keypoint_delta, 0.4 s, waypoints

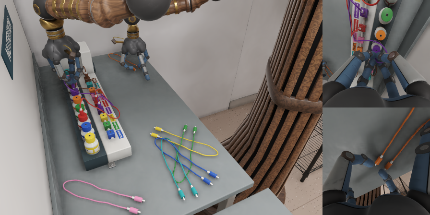R -137 684 1186, 0 100 0, 86 0 51, 26, tips 0 -23 162, 144 0 159, 0 23 163, -144 0 159. L -358 535 838, 5 100 0, -9 1 -100, 0, tips 0 9 178, 12 0 179, -1 -9 178, -8 1 178. Base. Camera 1562, 0 63 78, 100 -1 0

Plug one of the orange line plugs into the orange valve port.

R494516506495501499505501501i502500498m500501500r497500497 L500511500500500500500500500t500482488i471500480m501529480r528499480 B500500500
